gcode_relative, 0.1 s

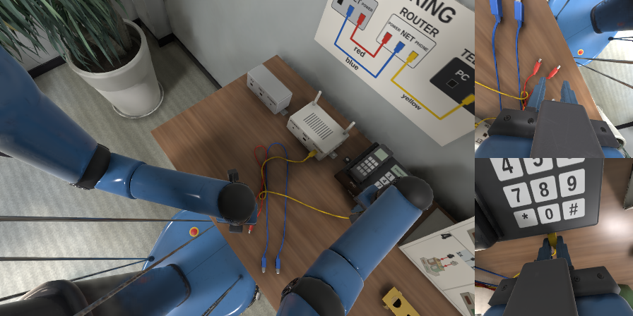R 557 -190 42, 0 0 -100, 2 -100 0, 14. L 253 5 68, 0 -1 -100, -76 65 -1, 33. Base. Camera 199 -70 754, 22 30 -93, 81 -59 0

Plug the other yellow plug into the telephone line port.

T1 G91 G1 X2.6 Y0.8 Z0.2 A0.0 B0.0 C0.0 S0.0
